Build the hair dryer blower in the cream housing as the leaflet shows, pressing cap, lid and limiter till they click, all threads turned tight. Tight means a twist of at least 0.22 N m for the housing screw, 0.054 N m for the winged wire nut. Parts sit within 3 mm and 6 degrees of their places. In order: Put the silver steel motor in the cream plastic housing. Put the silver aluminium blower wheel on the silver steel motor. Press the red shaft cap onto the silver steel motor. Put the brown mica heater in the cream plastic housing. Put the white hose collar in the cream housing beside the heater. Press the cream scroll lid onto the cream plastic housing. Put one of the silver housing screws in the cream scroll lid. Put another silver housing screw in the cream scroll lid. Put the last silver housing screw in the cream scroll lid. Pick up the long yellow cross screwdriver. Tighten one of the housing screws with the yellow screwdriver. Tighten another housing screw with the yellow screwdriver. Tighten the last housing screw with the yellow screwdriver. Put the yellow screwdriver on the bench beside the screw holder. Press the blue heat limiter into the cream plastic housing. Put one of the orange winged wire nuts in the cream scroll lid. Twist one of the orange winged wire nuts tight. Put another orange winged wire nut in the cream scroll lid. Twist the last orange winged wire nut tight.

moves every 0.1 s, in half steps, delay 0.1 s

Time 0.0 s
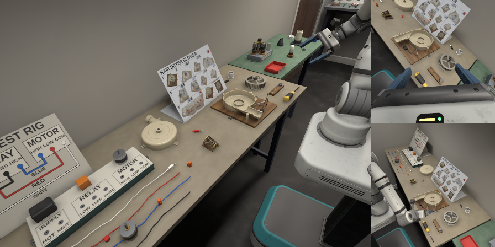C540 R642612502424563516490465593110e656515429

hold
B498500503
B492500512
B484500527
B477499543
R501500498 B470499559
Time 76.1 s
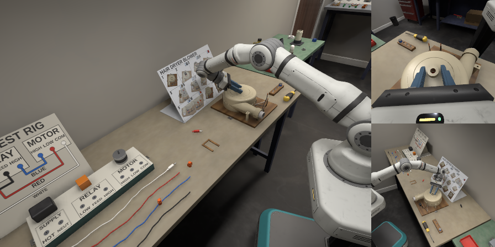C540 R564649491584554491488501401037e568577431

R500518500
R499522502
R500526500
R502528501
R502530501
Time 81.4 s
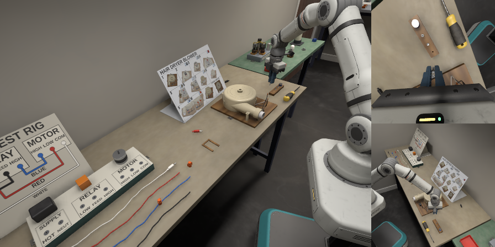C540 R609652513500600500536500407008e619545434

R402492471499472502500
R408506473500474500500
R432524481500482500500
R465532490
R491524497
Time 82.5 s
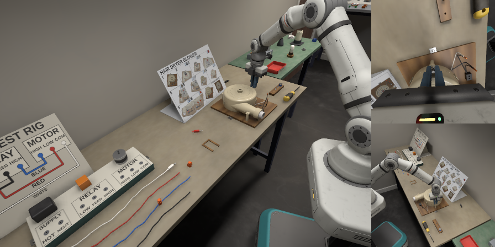C540 R584655506499600500557500418008e606544431

R494510500
R496510501502500501500
R499510502
R500510500
R500512500
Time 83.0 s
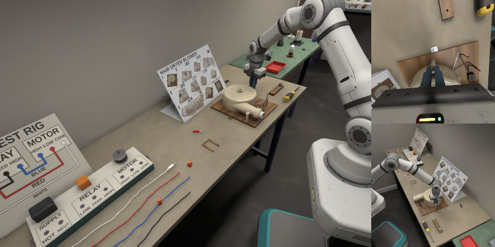C540 R583657506499600501557501418008e606545432

R500512500
R500512500
R500512500
R501512498
R501510498
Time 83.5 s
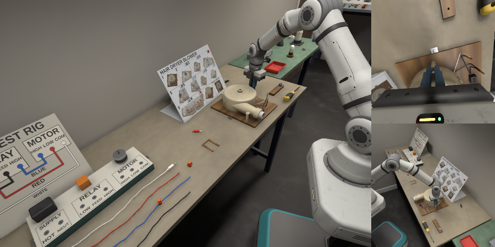C540 R583660506499600501557501418008e605547433

R500506500499500502500
R500500500500500500500
hold
hold
hold
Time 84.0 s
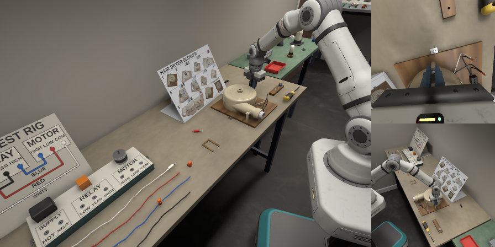C540 R583661506499600501557501418008e605547433

hold
hold
R500500500499500502511
hold
hold
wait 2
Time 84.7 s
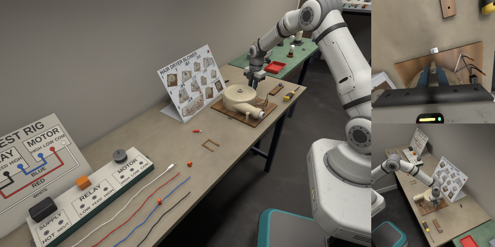C540 R583661506498600501557501418019e605547433

hold
R500470500
R508446503500504500500
R538450513500520500500
R568478525498540499503
R578500531498554499500
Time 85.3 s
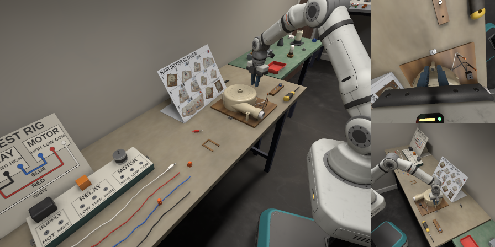C540 R588653507499600501549501413019e608544431

R574510530500562500500
R569514526500564500500
R569518528500564500500
R569522528498564499500
R567524527499564497500
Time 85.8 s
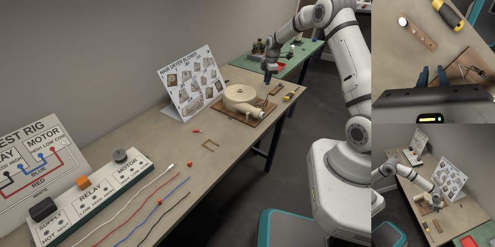C540 R607656515498600501495501400022e617547436

R561528525501560498500
R554534521500554500500
R541540516500538500500
R530542512500520500500
R515528507501508498500
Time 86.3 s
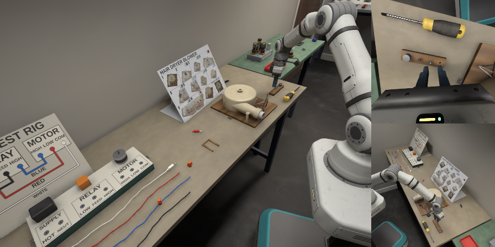C540 R621665520499600500452500413022e624554442

R506510502
hold
hold
R499512502
R499522502499500502478
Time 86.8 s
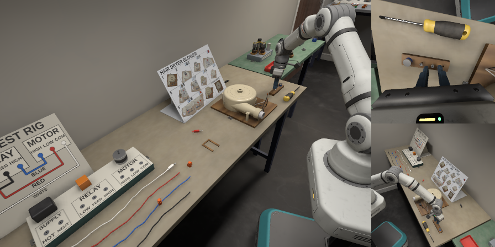C540 R622667521499600501450500414022e625557443

R499518502
R502506501502500501500
hold
hold
hold
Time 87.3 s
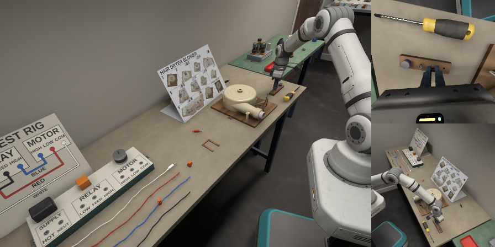C540 R622670521499600501450500414008e625558444

hold
hold
R500482500
R497462501
R492434504503500499500
R480418508506500500500
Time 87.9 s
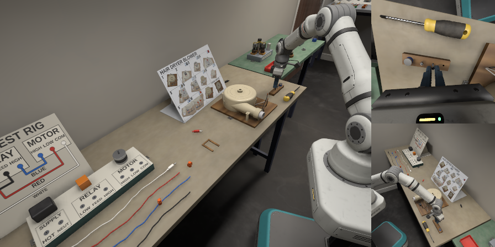C540 R622665521499600501450501414008e625556443

R462414519510500501500
R445422524512502502500
R429434529512504502500
R418444529509506503500
R409454526509504503500
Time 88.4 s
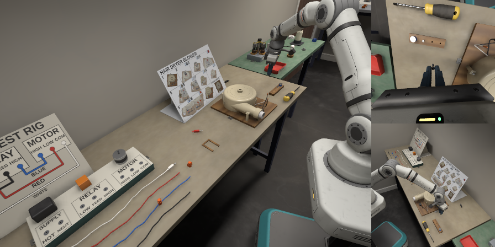C540 R609645527498599511448508415008e620548437

R405464518507504504500
R401472506505504504500
R399482497503502503500
R398490489501502504500
R398494484
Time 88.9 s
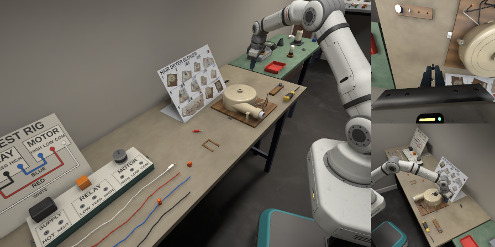C540 R583637530496599515445511417008e609549435

R400500477499502504500
R400504470497504503500
R405510461495504502500
R410516455494502500500
R420524443491502497500
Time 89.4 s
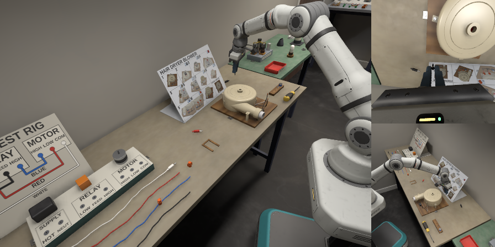C540 R558639522494599513443507418008e597551433

R430532434489502496500
R444544435487502495500
R457552445487500495500
R476552466491498497500
R489546483494498498500
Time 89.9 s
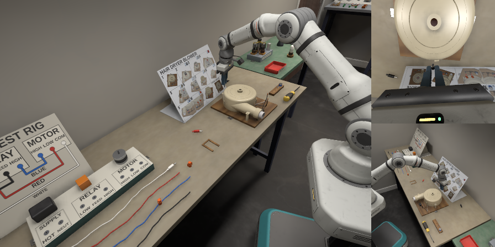C540 R542649507498600503442501419008e587554431

R498526495
hold
hold
hold
R501502498
R499506497
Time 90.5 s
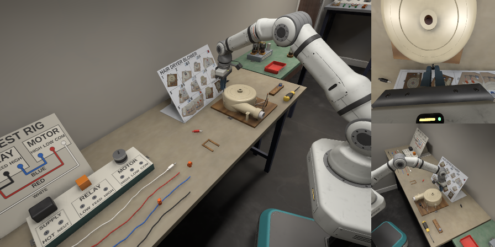C540 R541654506498600501442500418008e585557432

R499510497
R501512498
R500512500
R500510500
R500510500
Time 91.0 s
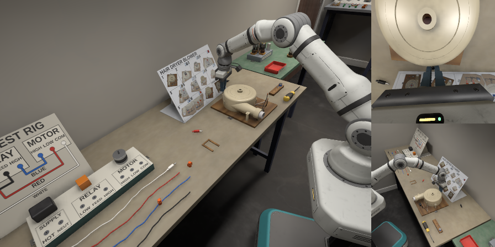C540 R541657506498600501442500418008e585558432

R500512500
R500512500
R500512500
R500512500
R500510500
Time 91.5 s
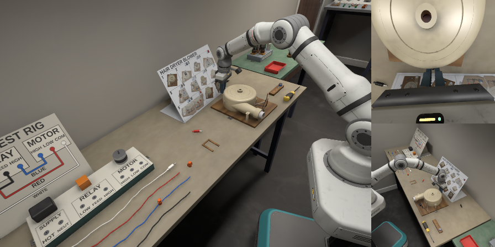C540 R541660506498600501442500418008e584559433

R500506500
R500500500
hold
hold
hold
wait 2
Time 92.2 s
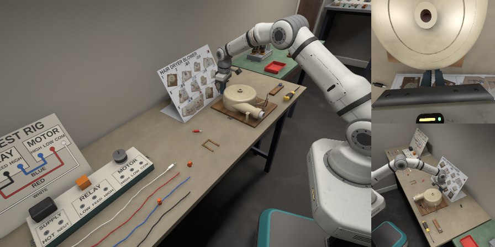C540 R541661506498600501442500418008e584560433

R500500500500500500511
hold
hold
hold
hold
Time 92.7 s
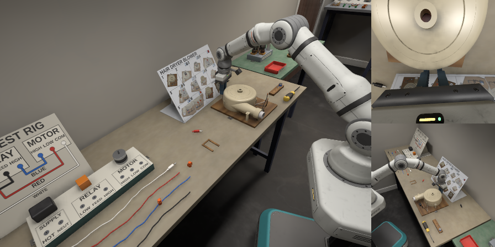C540 R541661506498600501442500418019e584560433

hold
R500472500
R506448502500502500500
R537434508500510500500
R571442514500520500503
R595460520500536500500
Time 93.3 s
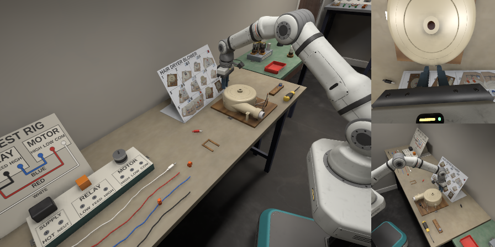C540 R546651507499600501439500421019e586555431

R599478521500550500500
R596490522498558499500
R596494522498560499500
R597496520498560499500
R597498520500560500500
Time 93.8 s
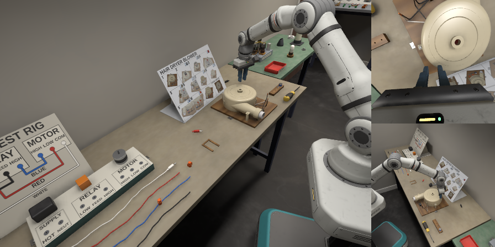C540 R571646512499600501409499457022e600548432

R596500522500560500500
R596500522500560500500
R594504521498560499500
R594510521498558499500
R594518521500558500500
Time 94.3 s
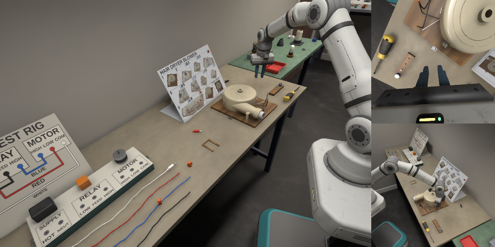C540 R596647518499600501401499511022e612547435

R592524521501560498500
R588532520499560497500
R582544519498558499500
R576556518500550500500
R565564514500538500500
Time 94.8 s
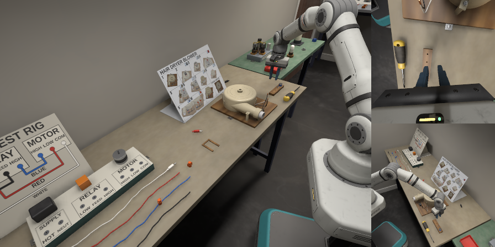C540 R619655523499600500420499560022e623552440

R543560510500522500500
R523552506500510500500
R510530501
hold
R498500499503500499500
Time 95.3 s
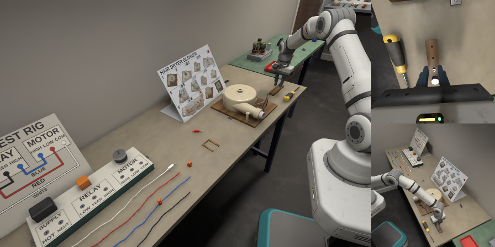C540 R628667525499600500430499571022e628560445

hold
R500498500500500500500
R500498500
R500500500
hold
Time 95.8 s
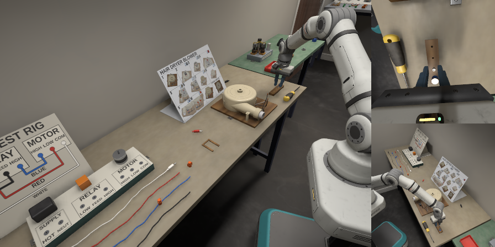C540 R628667524499600501430499571022e628560445

hold
R501512503
R502522507500500500478
R502518505
R501506503
hold
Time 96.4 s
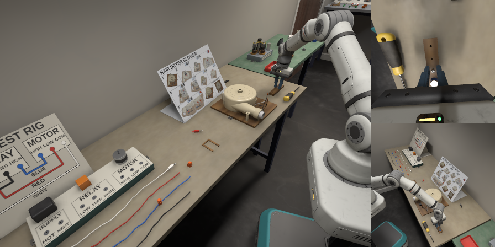C540 R628671525499600500430499571013e628562446

hold
hold
hold
hold
R500482500
R499460497
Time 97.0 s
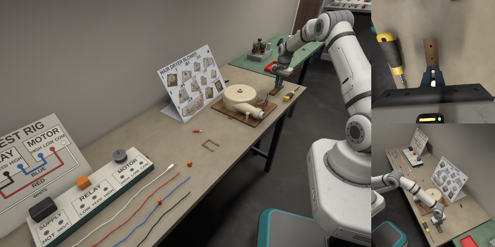C540 R628670525499600500430499571008e628562446

R494434492
R485418482
R470416464
R456426449
R444444435
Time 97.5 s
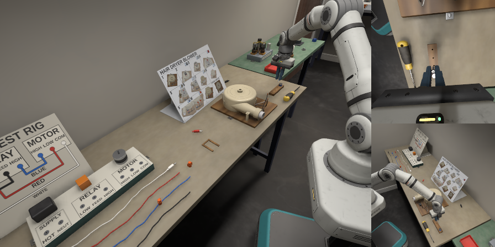C540 R623652520499600501430499571008e627551439

R436460428
R433472424
R432480422
R432486422
R432492422
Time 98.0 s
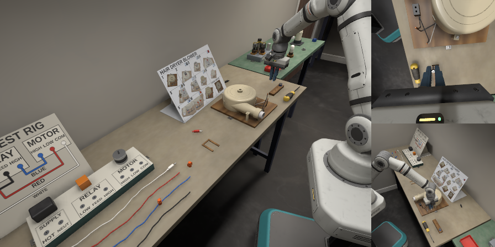C540 R606644501499600501430499571008e619535425

R432496422
R430498421
R430500421
R432502422
R432504422
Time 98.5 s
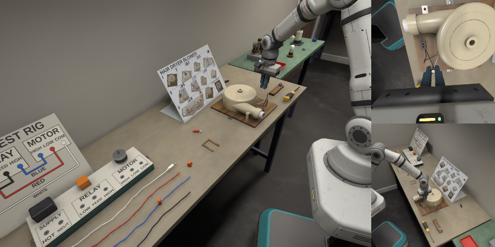C540 R588643481499600501430499571008e611527412

R432504422
R432508422
R433514422
R439528431
R448538442
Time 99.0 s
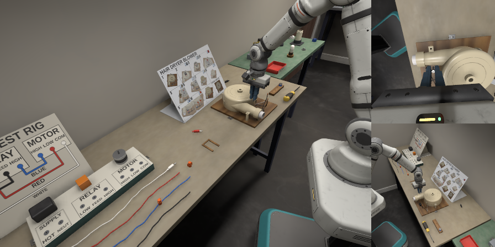C540 R570646460499600501430499571008e604523402

R468544464
R484542484
R496528494
hold
hold
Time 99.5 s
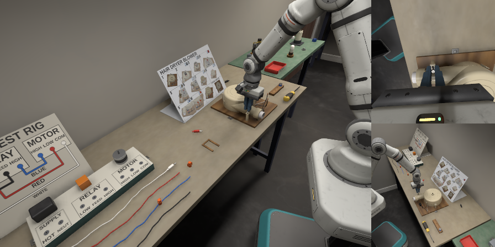C540 R564655454499600500430499571008e598525403

hold
hold
R504502501
R506504502
R504508501
R499510502
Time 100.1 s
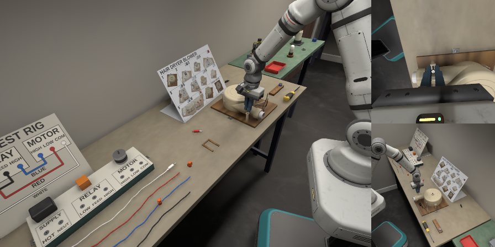C540 R565655454499600500430499571008e598525404

R500510500
R500510500
R500512500
R500512500
R500512500
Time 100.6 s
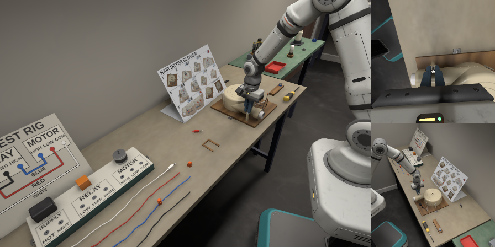C540 R565658454499600500430499571008e597527405

R500512500
R500512500
R500508500
R500500500
hold
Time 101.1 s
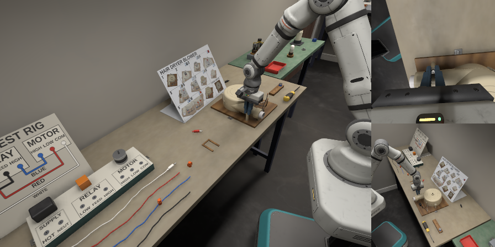C540 R565661454499600500430499571008e596528407

hold
hold
hold
hold
R500500500500500500511
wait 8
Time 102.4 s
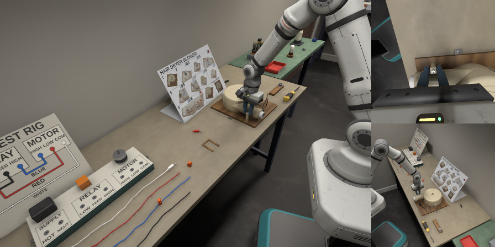C540 R565661454499600500430499571019e596528407

hold
R500472500
R503446503498498499500
R527434513494482494500
R552444526489466490533
R559464531486452487500
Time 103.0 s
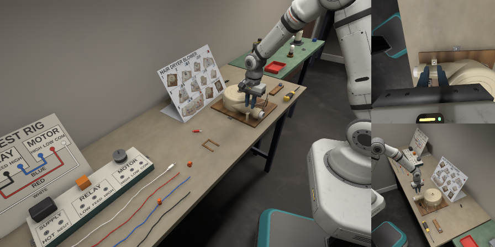C540 R568651456502600498424503565019e599524403

R555480525484446484500
R548492521483442482500
R545494522483442482500
R547496522483442482500
R547494522485442482500
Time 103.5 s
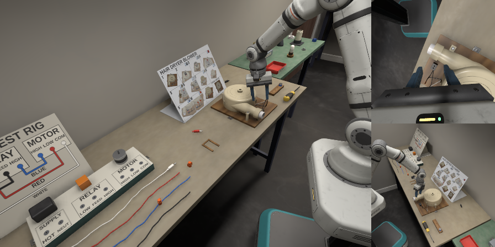C540 R582646462520597488404522519052e602526407

R547496524485442482500
R547496524483442482500
R546496526483442482500
R546496526484442484500
R546498526484442484500
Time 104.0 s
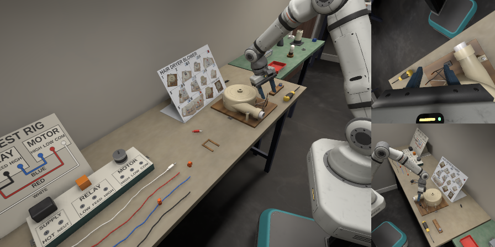C540 R594645469541591491413535465052e601529412

R546498526485442482500
R545500528483444482500
R543500527483444482500
R543502527485442482500
R543504527485442482500
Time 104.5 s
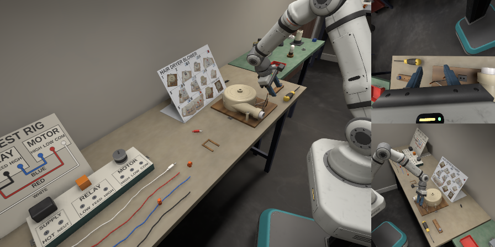C540 R606645476556583503449537422052e601531414

R541506529484442484500
R540508531484442484500
R539512528485442482500
R537514527485442482500
R535518527483442482500
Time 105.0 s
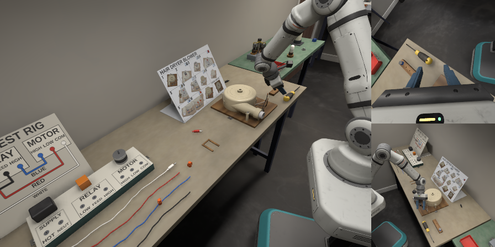C540 R617648483561576523501528404052e603531415

R533522526482442483500
R531526525484442484500
R529528527484442484500
R529534527486446485500
R531542527488452485500
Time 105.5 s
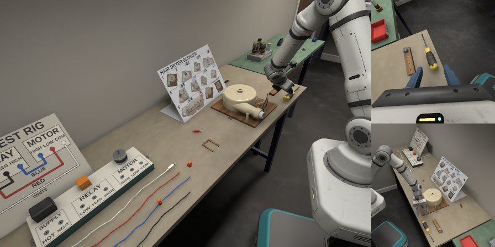C540 R625654490555572543553509416052e607532419

R528546524491466490500
R523542520495482496500
R513526513
R505510504500498500500
hold
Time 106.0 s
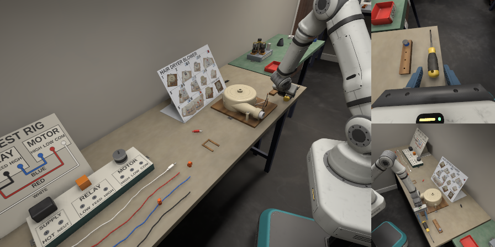C540 R631664495549571549570501428052e611538426

hold
R504510506
R508524513501498498500
R513538517
R515542518
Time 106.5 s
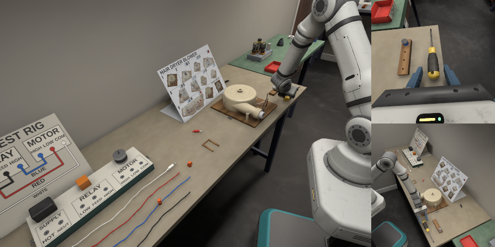C540 R632667497549571550571501429052e612540428

R514534513
R509520510
R502508505
hold
hold
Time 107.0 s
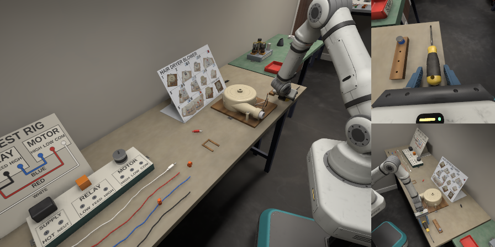C540 R634673499549571550571501429052e613546434

R501500498500500500460
R501500498500500500460
R500500500500500500460
R500500500500500500460
R500500500500500500465
hold
